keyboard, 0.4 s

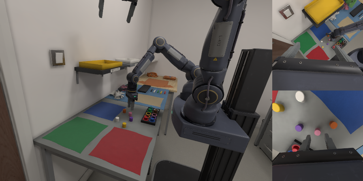R -8 408 854, 0 100 0, -45 0 89, 44. L -97 -125 595, -26 82 51, 89 0 46, 110. Base. Camera 480, 3 31 95, 100 -8 0

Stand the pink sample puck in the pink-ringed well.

R> f39
